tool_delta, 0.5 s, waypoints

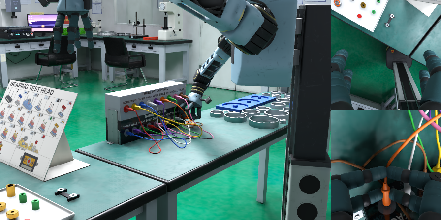R 103 506 1858, -32 87 -38, -59 -50 -63, 0, tips 19 -5 108, 19 7 109, -19 11 107, -19 -11 108. L -236 95 1093, 0 100 0, 20 0 98, 112, tips 19 66 131, 19 -66 131, -19 -66 131, -19 66 131. Base. Camera 538, 0 24 97, 100 0 0

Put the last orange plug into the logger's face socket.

R488501498500498499501t500511490i500483484m500484487r500516487 L500499500500500500500 B500500500
